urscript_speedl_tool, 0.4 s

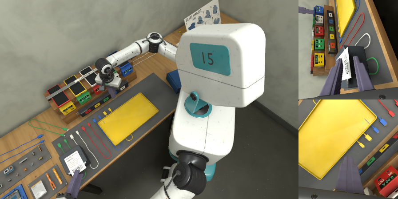R -220 875 563, 0 100 0, -96 0 27, 0. L -373 968 142, 2 36 93, 27 90 -35, 26. Base. Camera 1049, -1 85 52, 100 1 0

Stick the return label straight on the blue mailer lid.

speedl(in_tool([0.000, 0.000, 0.000, 0.00, 0.00, 0.00]), a=5) # right
rq_move(255) # right
speedl(in_tool([-0.007, -0.004, 0.013, 0.00, 0.00, 0.00]), a=5) # left
rq_move(255) # left
set_base([0.000, 0.000, 0.000])
